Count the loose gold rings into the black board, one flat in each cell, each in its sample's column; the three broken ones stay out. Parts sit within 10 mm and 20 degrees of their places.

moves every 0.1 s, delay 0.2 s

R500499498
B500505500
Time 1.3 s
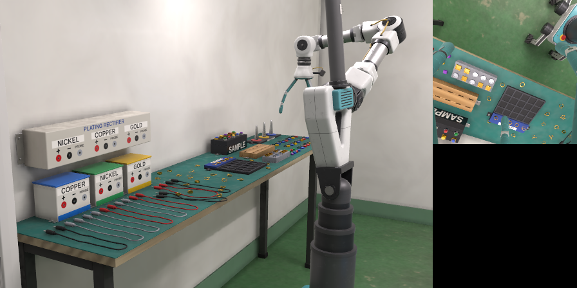C511 R597570808500600500445500417175t500404700i583548700m417548700e679483775

B498517500
B497534500
B496549500
B495556500
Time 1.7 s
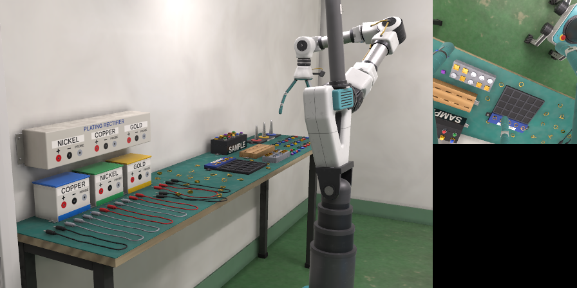C511 R596571806500600499445499417175t500404700i583548700m417548700e678483773

B495555500
B496545500
B498530500
B499512500
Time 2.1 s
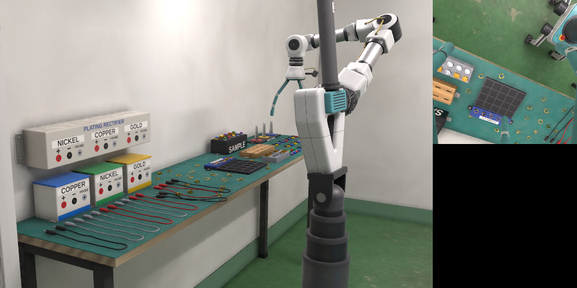C511 R584569783501600500445501417175t500404700i583548700m417548700e667481754

hold
R506502507
hold
hold
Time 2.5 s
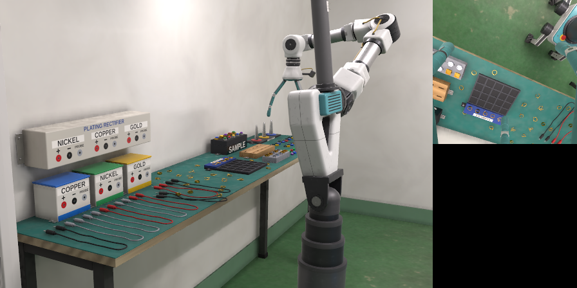C511 R582570780500600500445500417175t500404700i583548700m417548700e665483748

hold
hold
hold
hold
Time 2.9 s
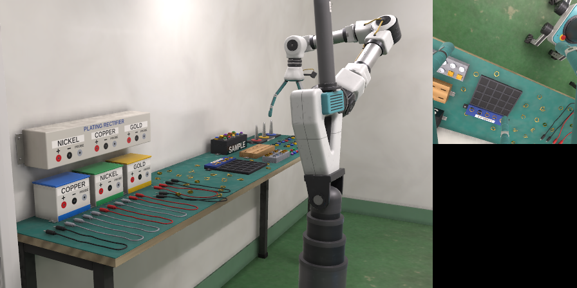C511 R583570782500600500445500417175t500404700i583548700m417548700e665483748

hold
hold
B500500500
hold
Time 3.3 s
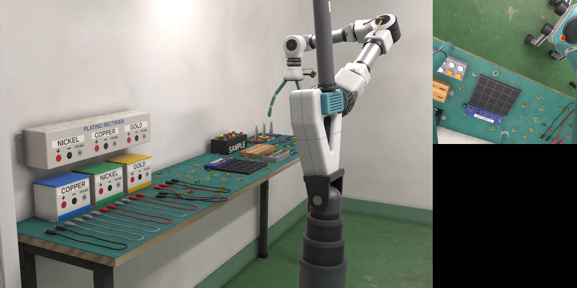C511 R582570781500600500445500417175t500404700i583548700m417548700e664483748

hold
hold
hold
hold
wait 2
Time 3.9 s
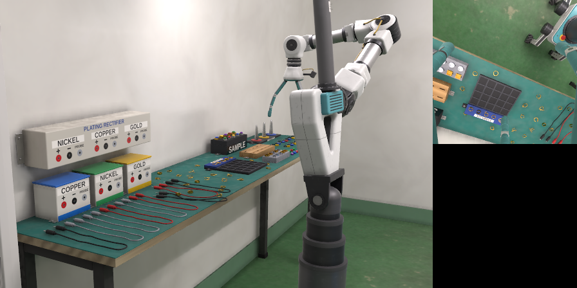C511 R582570781500600500445500417175t500404700i583548700m417548700e664483748

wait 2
R501499499
R504501500500500501500
R507502502499501502500e511513503
R510505504e515519505
R512507505498502503500e519525507
R513510506498501504500e521529507
R514513506497501504500e523534509
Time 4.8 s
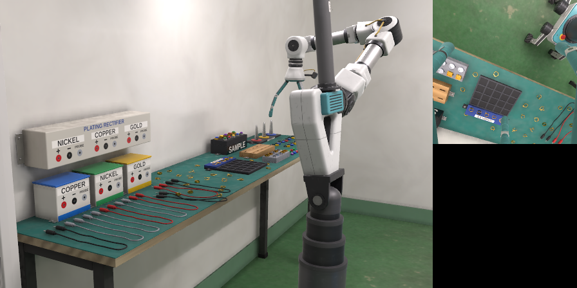C511 R584571782499600499444498417175t500404700i583548700m417548700e667485748

R514517506497501505500e522540511
R512521506497500505500e522544512
R509524506496499505500e520549515
R506527505496498504500e518552517
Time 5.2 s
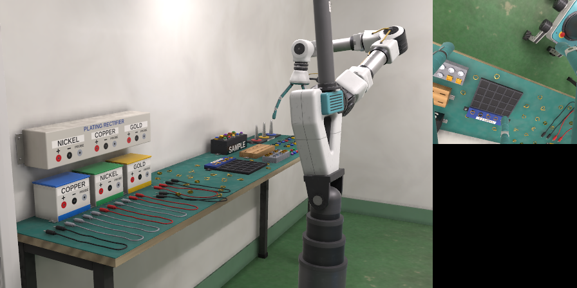C511 R587574783495600496443494418175t500404700i583548700m417548700e674495750

R501529504496496504500e512554520
R497531502496495504500e507555522
R491532501496493503500e502554524
R486531499497492502500e495553527
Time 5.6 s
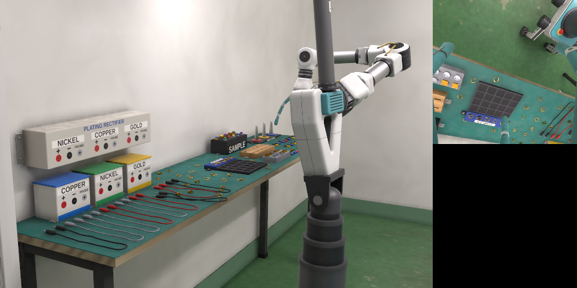C511 R590583786489599491445486418175t500404700i583548700m417548700e680511755

R481530499498490501500e490550528
R477528498499489501500e484546528
R474525498500488500500e479542529
R473521498502487499500e476535528
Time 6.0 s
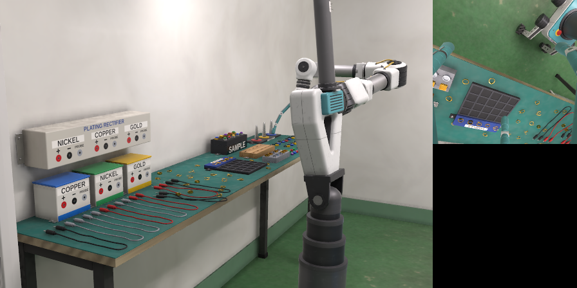C511 R587593786486598487451481415175t500404700i583548700m417548700e679528763

R471517499503487498500e473528528
R471514500504487498500e471520526
R472510501505488497500e470515525
R474507502506488497500e470510523
